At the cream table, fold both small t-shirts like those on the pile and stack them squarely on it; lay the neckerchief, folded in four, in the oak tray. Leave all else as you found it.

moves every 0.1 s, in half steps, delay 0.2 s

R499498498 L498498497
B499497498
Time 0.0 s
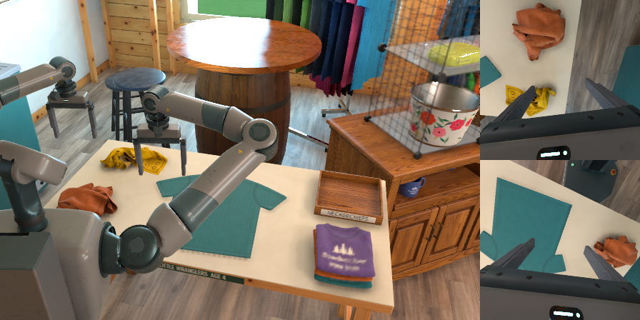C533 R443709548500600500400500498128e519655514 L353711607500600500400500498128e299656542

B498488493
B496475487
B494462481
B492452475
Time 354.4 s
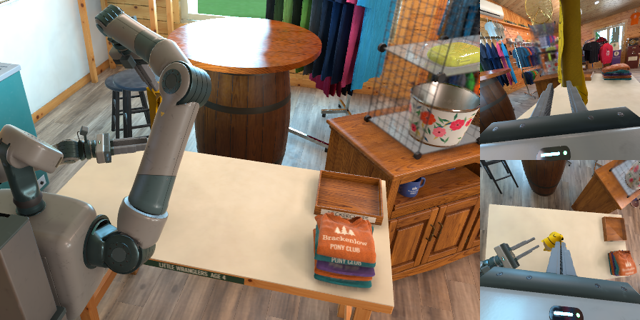C533 R437647578532588534591483462002e472606493 L423706591597500526526500403034e278732570

hold
hold
hold
hold
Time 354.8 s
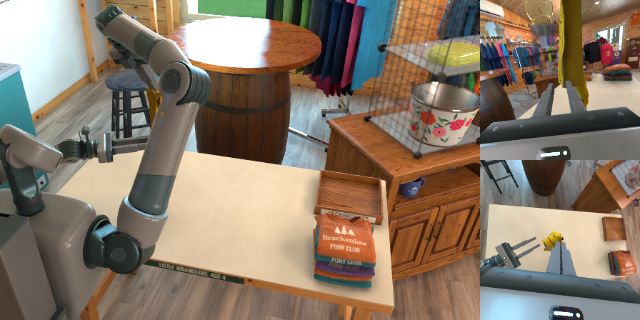C533 R437647578532588534591483462002e472606493 L424706591596500526526500404031e279733571

hold
hold
L499498498
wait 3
L503498500
L507498502
L511498504
L513500507
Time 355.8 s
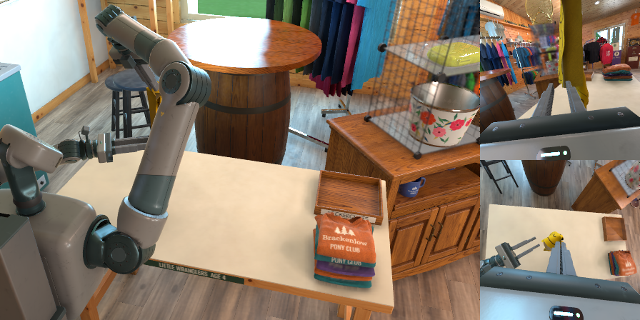C533 R437647578532588534591483462002e472606493 L424706591596500526526500404031e279733571

L517500509
L517498509
L518498507
L519498505
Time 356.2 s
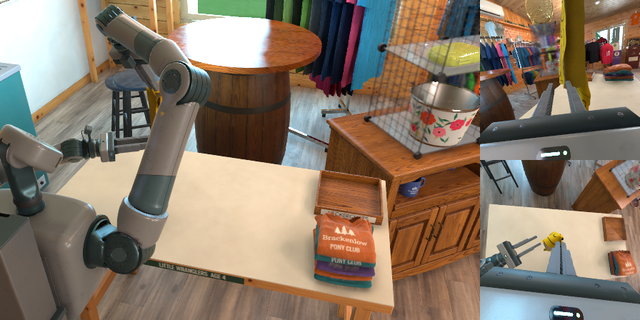C533 R437647578532588534591483462002e472606493 L426706593597500526526500403031e281733572

L521498504
L521498504
L520498502
L521498501
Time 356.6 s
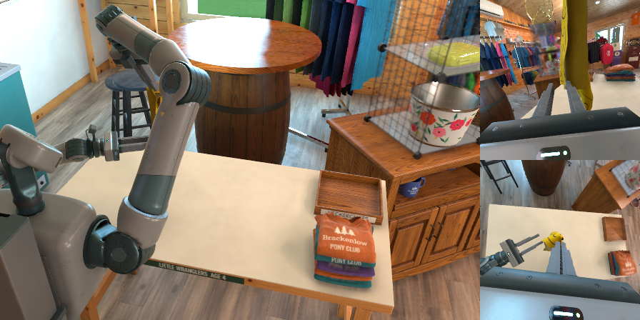C533 R437647578532588534591483462002e472606493 L429706594597500526526500403031e285733573

L518496501500500497500
L514496499
L509498498
hold
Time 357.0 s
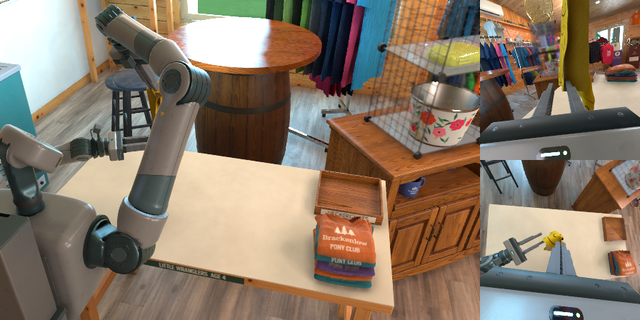C533 R437647578532588534591483462002e472606493 L433706595597500526526500403031e288734574

hold
hold
hold
hold
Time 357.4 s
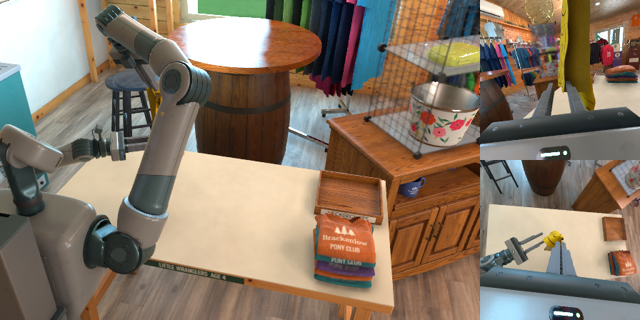C533 R437647578532588534591483462002e472606493 L434706595597499526526500403031e290735574

hold
L501498494500500503492
L501498492500500503484
L501498489e500490503
L501498489501500502494
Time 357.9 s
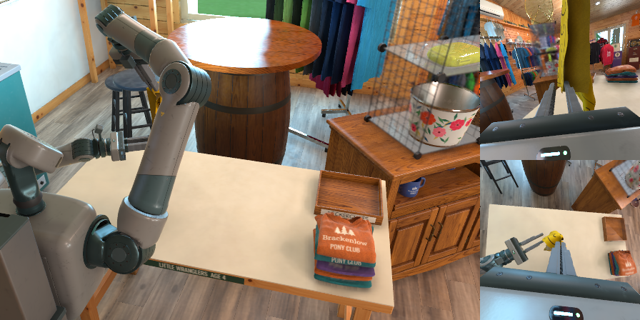C533 R437647578532588534591483462002e472606493 L434706595597500526526500403015e290735574

L503498490
L501498492500500500495
L503498490500500500492
L503498490
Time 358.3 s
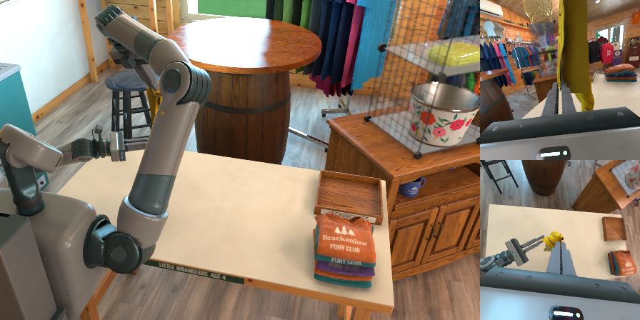C533 R437647578532588534591483462002e472606493 L435706593597501526526500403002e290734574

hold
hold
hold
hold
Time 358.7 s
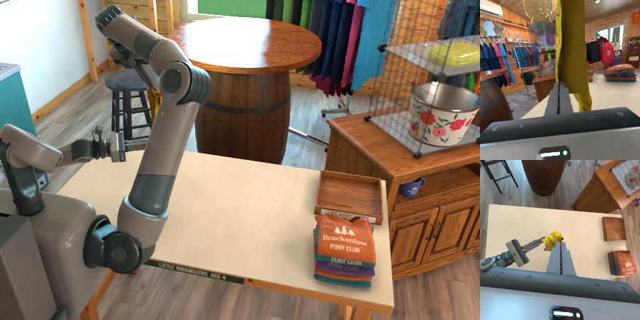C533 R437647578532588534591483462002e472606493 L435706592597501526526500403002e290734574

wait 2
L491496495
L480492490500502503500
L465488487498506504500
L457484483498508507500
L451482482498510507500
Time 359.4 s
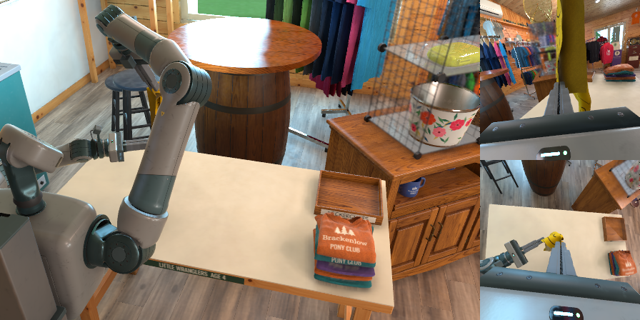C533 R437647578531588534591483462002e472606493 L433706592597501526526500403002e289734574

L450482481499510508500e432418494
L450484481499510508500
L451484482499510508500
L458486485498508507500
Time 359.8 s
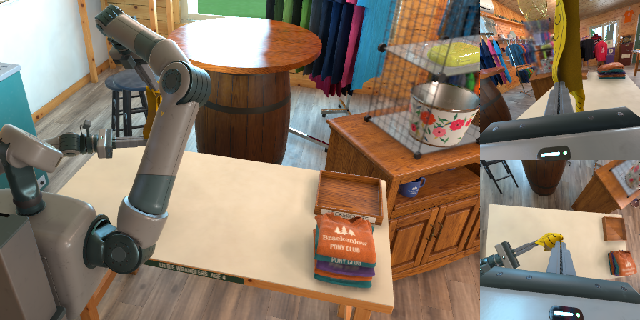C533 R437647578532588534591483462002e472606493 L424703589598506520521500402002e279724573

L469488486499506506500
L483492491
L494496495500502503500
L499498496
